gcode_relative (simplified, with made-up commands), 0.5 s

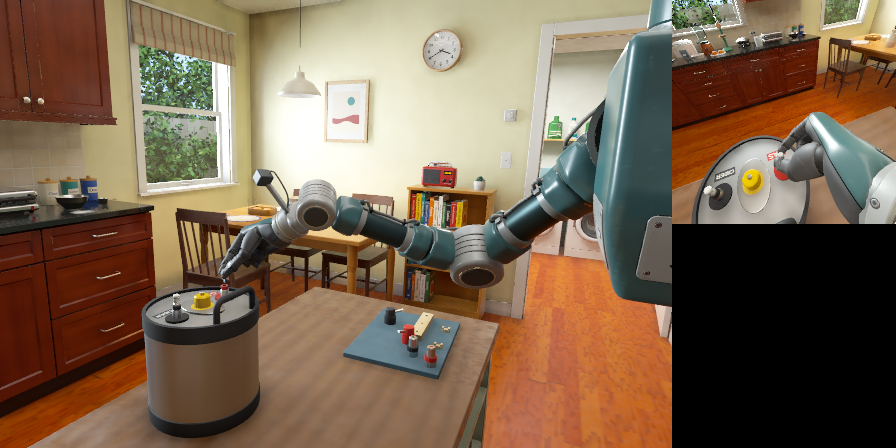R 695 -74 1065, 40 54 -74, 80 -60 0, 0, tips 15 37 125, 16 57 126, 7 45 63, -10 43 56, -22 42 51. Base. Camera 147 521 1310, 46 -87 -19, -88 -47 2

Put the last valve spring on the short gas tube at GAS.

G91 G1 X-1.2 Y2.0 Z-5.3 A-0.7 B-0.2 C0.0 S0.0
